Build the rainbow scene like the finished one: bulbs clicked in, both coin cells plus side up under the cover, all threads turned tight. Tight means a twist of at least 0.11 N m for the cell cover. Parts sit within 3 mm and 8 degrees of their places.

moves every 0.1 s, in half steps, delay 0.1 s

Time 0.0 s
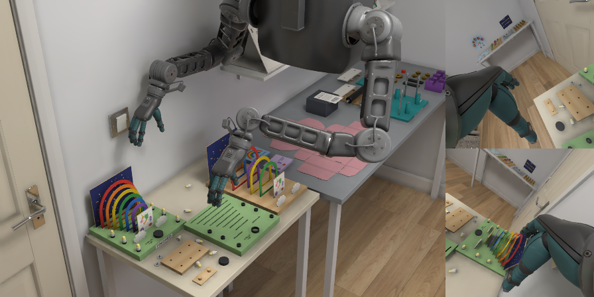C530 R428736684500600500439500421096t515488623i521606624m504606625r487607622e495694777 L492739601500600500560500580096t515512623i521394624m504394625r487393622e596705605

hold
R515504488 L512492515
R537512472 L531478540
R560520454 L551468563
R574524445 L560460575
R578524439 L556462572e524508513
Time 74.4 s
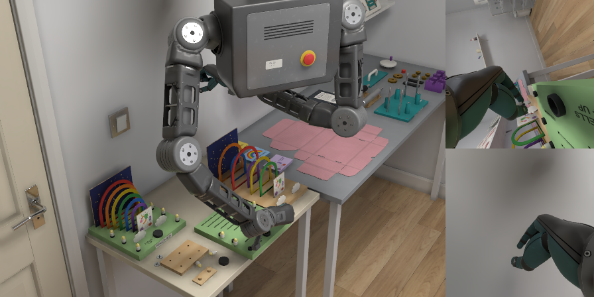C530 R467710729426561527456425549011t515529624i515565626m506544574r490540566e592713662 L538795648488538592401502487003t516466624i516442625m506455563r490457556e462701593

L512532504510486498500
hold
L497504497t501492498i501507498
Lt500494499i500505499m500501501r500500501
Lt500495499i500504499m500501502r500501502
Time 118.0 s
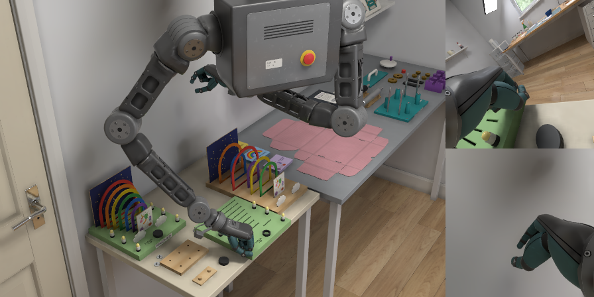C530 R467710729426561527456425549011t515529624i515565626m506544574r490540566e592713662 L509806610528596499405528513000t535435602i521458564m505460564r490462559e418698632

L493506502
L495484503
L484468513
L469462526
L448476542m500500499
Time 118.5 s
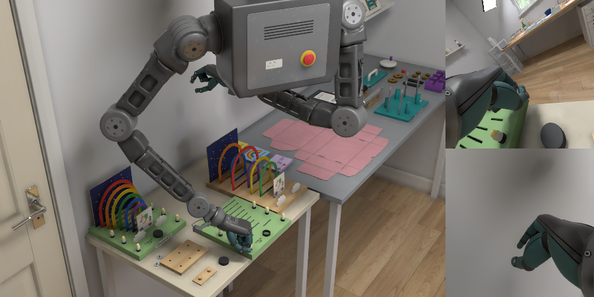C530 R467710729426561527456425549011t515529624i515565626m506544574r490540566e592713662 L506802612525597497404525513000t535435602i521458564m505460565r490463559e415695633

L438496551
L452518541
L474534520e512510533
L493536505
L496530505
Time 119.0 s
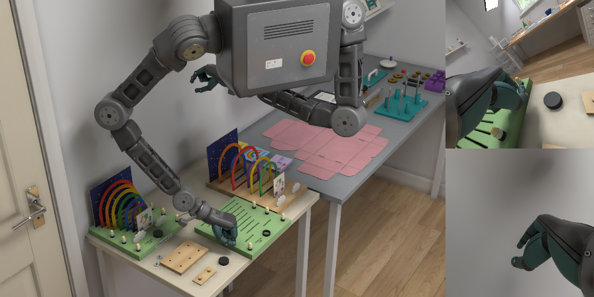C530 R467710729426561527456425549011t515529624i515565626m506544574r490540566e592713662 L496805620525597497404525513000t535435602i521458564m505460564r490463559e410691643

L496522502499500502500
L493526502r501499500
L493528502
L490530502m500500501
hold
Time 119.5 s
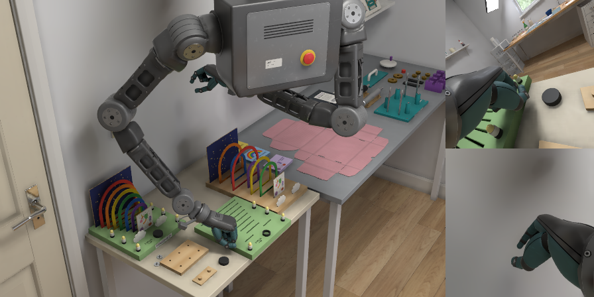C530 R467710729426561527456425549011t515529624i515565626m506544574r490540566e592713662 L496806620527596498405527513000t535435602i521458564m505460563r491462558e412693644

Lm501500501
Lr499501500
hold
L493524505
L497506503
L497484503
